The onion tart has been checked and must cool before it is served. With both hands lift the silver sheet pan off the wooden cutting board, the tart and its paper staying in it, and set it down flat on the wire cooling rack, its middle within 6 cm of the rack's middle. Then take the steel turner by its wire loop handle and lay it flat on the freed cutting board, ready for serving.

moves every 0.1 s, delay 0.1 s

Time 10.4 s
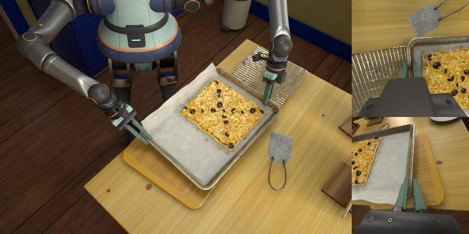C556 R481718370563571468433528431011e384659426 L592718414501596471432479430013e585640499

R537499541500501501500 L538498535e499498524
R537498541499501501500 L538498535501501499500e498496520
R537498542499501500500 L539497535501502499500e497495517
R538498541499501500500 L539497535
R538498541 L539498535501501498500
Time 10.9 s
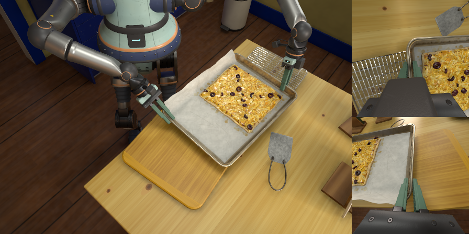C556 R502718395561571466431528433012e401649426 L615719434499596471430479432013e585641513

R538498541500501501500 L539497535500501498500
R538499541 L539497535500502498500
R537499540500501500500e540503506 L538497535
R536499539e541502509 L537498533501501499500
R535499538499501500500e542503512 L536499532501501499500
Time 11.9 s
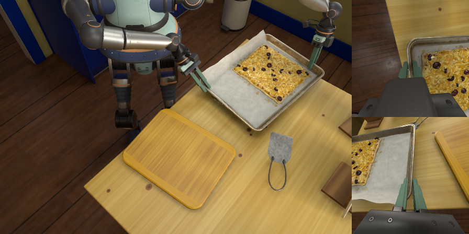C556 R535722431560571464428528436012e434655433 L650723465499596471427479435013e588652515

R501512501e501517499 L500511501
R500506500 L499505501
R500502500
L499501501
hold
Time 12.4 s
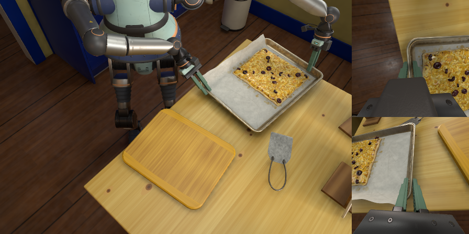C556 R536727432561571464428529436011e435662432 L651728466499596471427480435013e589655514

hold
hold
hold
hold
hold
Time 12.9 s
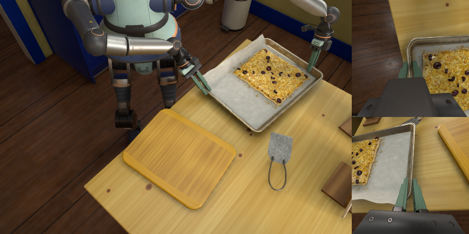C556 R536727432561571464428529436011e435662432 L651728466499596471427480435013e589655514

hold
hold
R500503499500500502516 L499503501501500499514
hold
hold
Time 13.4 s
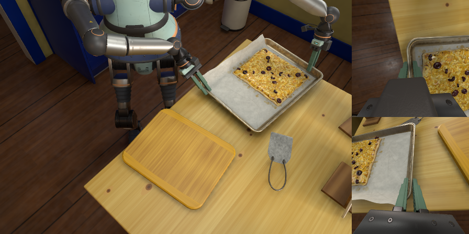C556 R536727432561571464428528436012e435662433 L651728466500596471427480435016e589655514

L500500500501500500500
R499501499 L500499500
hold
R497495501 L500494502500501500500
R493486503 L500483504500502499500
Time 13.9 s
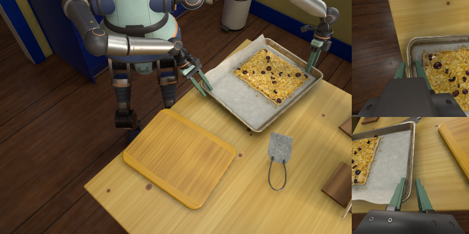C556 R536728432560572464428527436027e435662433 L650729466500596472427481435027e589654514

R485476505 L497472501499503498500
R477471507 L492466493498506498500
R468469504 L485469480498509497500
R461471501e465476492 L478480466498510496500
R459475500e463478494 L474490457497511495497
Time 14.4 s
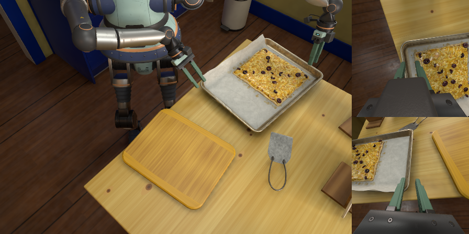C556 R524714434560572464428527436027e422651429 L646714460501595469419483444027e587646518

R461479499500500500500e462482495 L473494455497511495497e499494494
R465482499 L472496454497511495500
R469484499 L472498453497511495500
R475488499 L473499454497510495500
R481491499 L473500454497510495500
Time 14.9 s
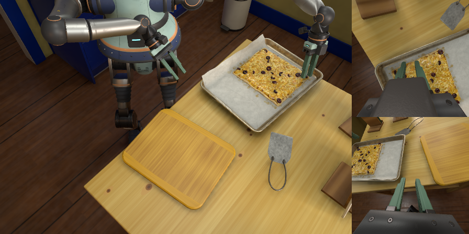C556 R506704434560571463428528436027e406645427 L632711438503594465409488461024e587646514

R487493499 L476500459497509496500e504514485
L483500470498507497500e504516486
L488499478498505497500e504522491
L489499481498504498500e505534490
L489499480498504498500e504552485
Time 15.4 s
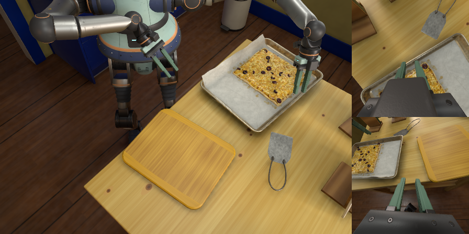C556 R500701433560572463428527436027e400643428 L621711419505592461403494475024e590655507

L486500473498506496500e497565473
R500501500 L480500463498508495500e492553460
L476499456498509494497e488534456
L474499454498510493500
L472501453498510493500
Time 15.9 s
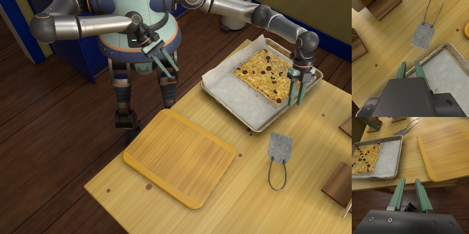C556 R500701433559572463428527436027e400643428 L612711402505590458401500488021e587681491

L472501453498510493500
L473501453497511493500
L473502452497512493500
L474503454497511492500
L475504456497511492500
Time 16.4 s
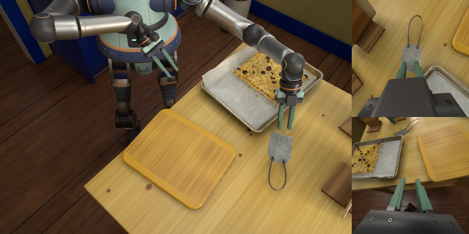C556 R500701433559572463428527436027e400643428 L597712376508588453401513508021e577686469

L478505460497511492497
L481506465498510493500
L485507472498509493500
L489509478498508494500
L495509486498506495500
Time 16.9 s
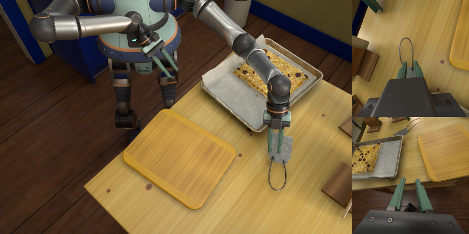C556 R500701433559572463428527436027e400643428 L585715355510585448408528528018e565684452

hold
L500501500
hold
hold
L501512496
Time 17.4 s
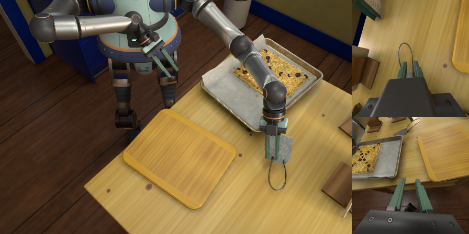C556 R500701433560572464428527436027e400643428 L585717352511584447410532531018e564685452

L502524492
L502528490
L502524489500501500500
L501519490
L501513493
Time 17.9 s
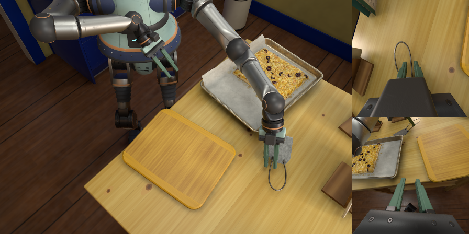C556 R500701433560572463428527436027e400643428 L586729348510584447410531532018e558685447

L501507496
hold
hold
L500500500500500500482
hold
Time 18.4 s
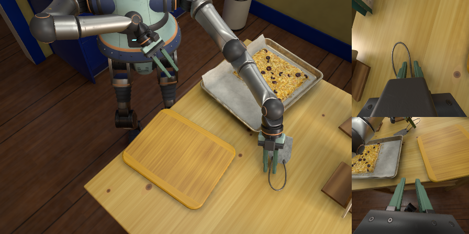C556 R500701433560572464428527436027e400643428 L586731346511584446411532532017e557684446

hold
L500499500
L499497500
L497487501
L495477501
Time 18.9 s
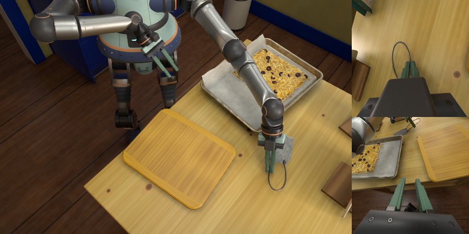C556 R500701433560572464428527436027e400643428 L586731346510584446411531532004e557684446

L494471501
L493473500
L496483500
hold
hold
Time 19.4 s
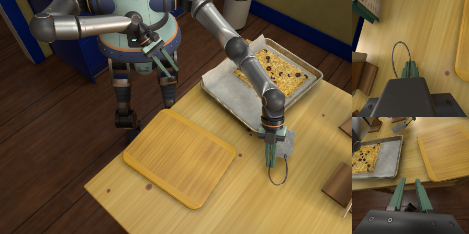C556 R500701433560572464428527436027e400643428 L583719346510584446410531532004e559682446

hold
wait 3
L487495501
L472490502
L459489503
L451491503
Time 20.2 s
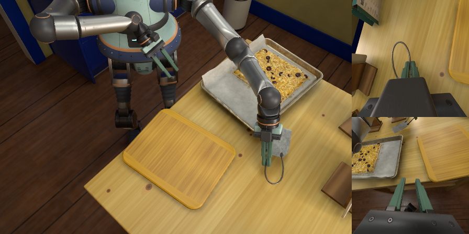C556 R500701433560572464428527436027e400643428 L577717347511584446411532532004e559683447

L446494503e494507498
L445495503
L444497504
L444499504501499500500
L444499503
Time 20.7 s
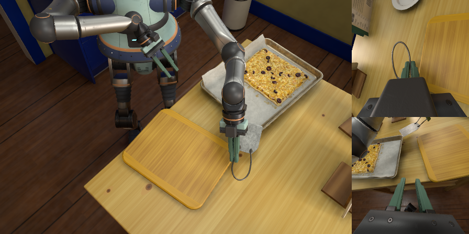C556 R500701433560572464428527436027e400643428 L545713348511584446410532531004e552689445

L444499503500500500500
L445498503
L444499503
L445499503
L445503504
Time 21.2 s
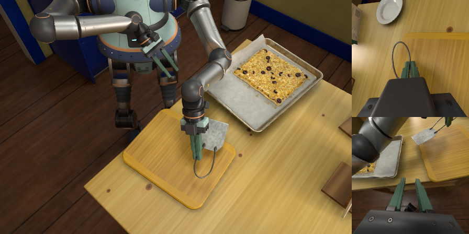C556 R500701433559572463428527436027e400643428 L515713350511584447410532531004e538690439

L452509503
L461517502
L476523501
L489525501500500501500
L497521501
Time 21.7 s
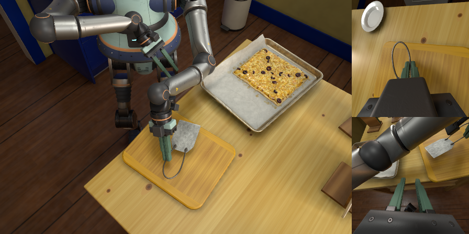C556 R500701433560572463428527436027e400643428 L495720350511584447410532531004e528693437

L499516501
L500508500
hold
hold
hold
L500499500500500500515
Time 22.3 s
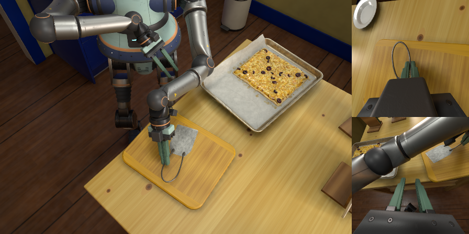C556 R500701433560572464428527436027e400643428 L494727351511584447410531531004e527696439

hold
hold
hold
L500495502
L499484507e505493497
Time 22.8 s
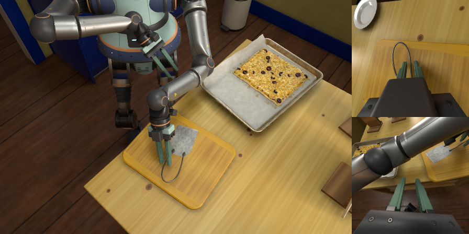C556 R500701433560572464428527436027e400643428 L494726351511584447410531531019e527696439

L498472510
L498463511
L498459509
L499462507
L499467505
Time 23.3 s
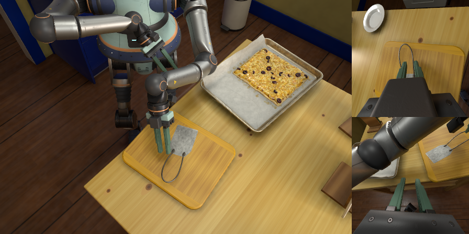C556 R500701433560572464428527436027e400643428 L493711355511584446410531531019e529690436

L499473504
L499482503
L499491501
L500498500
hold
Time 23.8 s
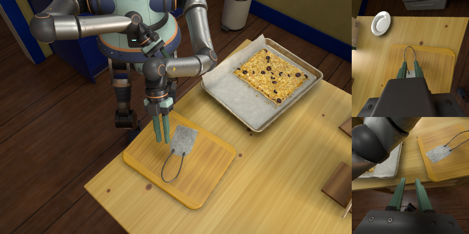C556 R500701433560572463428527436027e400643428 L493698357511584447410531531019e528684434

hold
hold
hold
hold
hold
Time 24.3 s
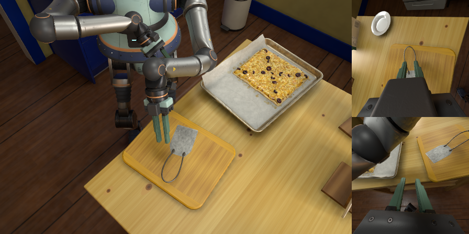C556 R500701433560572464428527436027e400643428 L493698357511584447410531531019e528684434

hold
hold
hold
hold
hold
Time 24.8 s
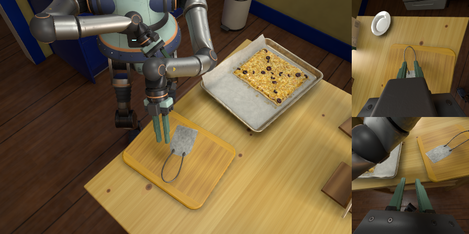C556 R500701433560572464428527436027e400643428 L493698357511584447410531531019e528684434

done
